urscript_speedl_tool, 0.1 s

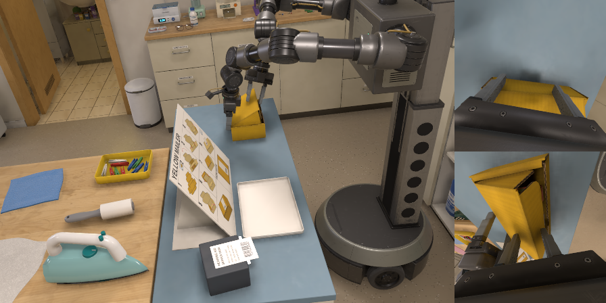R 31 766 1488, -29 87 -39, 94 33 5, 43. L -84 821 1445, -17 97 15, -2 -16 99, 95. Base. Camera 882, -6 56 83, 99 11 0

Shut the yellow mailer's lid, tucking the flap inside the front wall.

speedl(in_tool([0.011, 0.019, 0.023, 0.24, 0.01, -0.11]), a=5) # right
rq_move(157) # right
speedl(in_tool([0.000, 0.000, 0.000, 0.00, 0.00, 0.00]), a=5) # left
rq_move(35) # left
set_base([0.000, 0.000, 0.00])
